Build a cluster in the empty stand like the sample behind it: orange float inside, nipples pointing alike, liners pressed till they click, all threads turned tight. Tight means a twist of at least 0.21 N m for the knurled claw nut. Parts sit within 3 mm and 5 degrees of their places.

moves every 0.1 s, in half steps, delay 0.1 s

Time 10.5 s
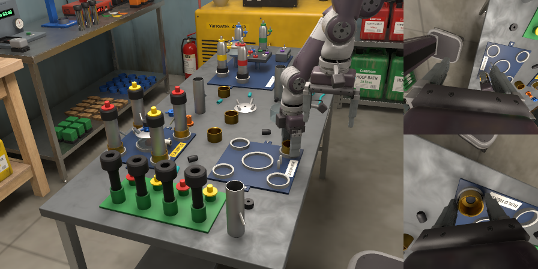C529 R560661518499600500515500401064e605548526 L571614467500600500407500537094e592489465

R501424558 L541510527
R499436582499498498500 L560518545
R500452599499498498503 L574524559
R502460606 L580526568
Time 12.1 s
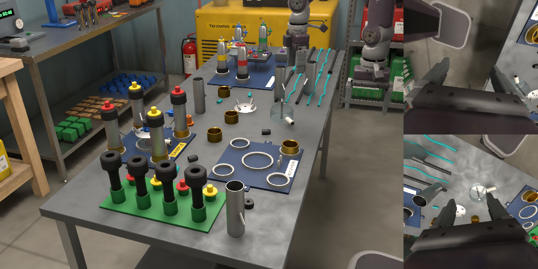C529 R580622592499600500518500402070e623512571 L617636526499600499407499537094e620510522

R576460569501500497503 L513528540
R579460566 L505514519
R577464560 L500502506
R558484544
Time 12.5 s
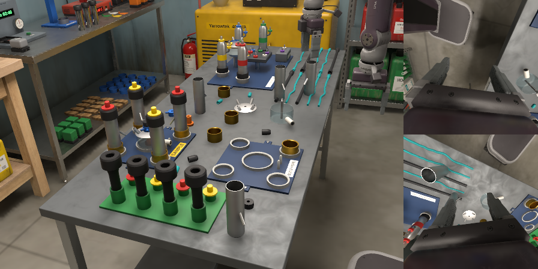C529 R596614607500600500518500402073e635504578 L619641534499600500407500537094e621514526

R539502528
R518506512502498499500
hold
hold
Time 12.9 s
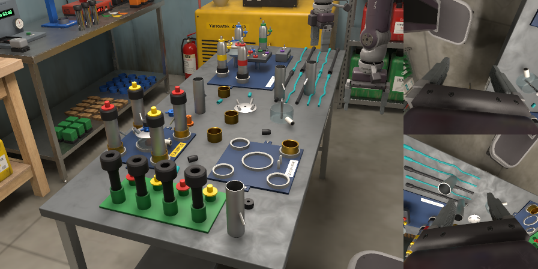C529 R603614613500600500519500402073e637504580 L619641534499600500407500537094e621514526

hold
hold
hold
hold
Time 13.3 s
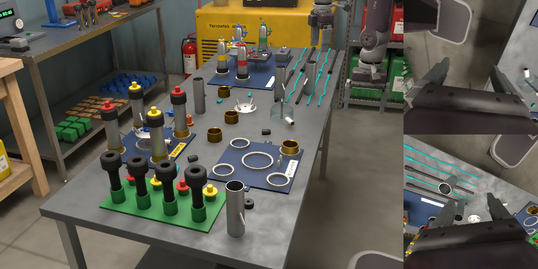C529 R603614613500600500519500402073e637504580 L619640534499600500407499537094e621514526

hold
L500500496
hold
hold
hold
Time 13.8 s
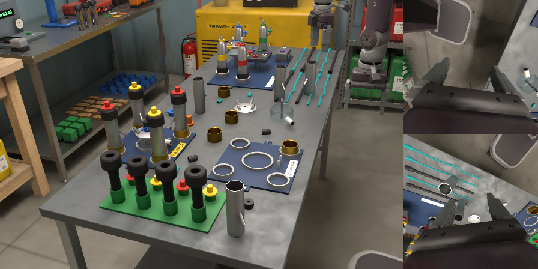C529 R603614613500600500519500402073e637504580 L619641534499600500407499537094e621514526

B503499501
B510496503
B521492507
B532488510
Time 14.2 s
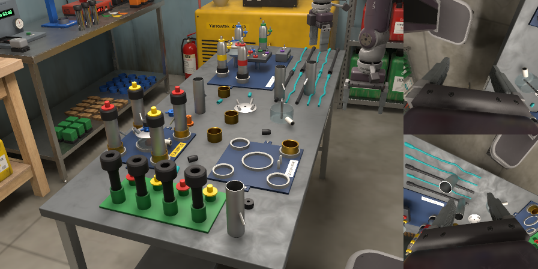C529 R600613615500600501520501402073e633504584 L617640536499600500407499536094e618514529

R493504505497500499500 B542485513
R493504505 L493500505 B550482515
B555480517
B559479519
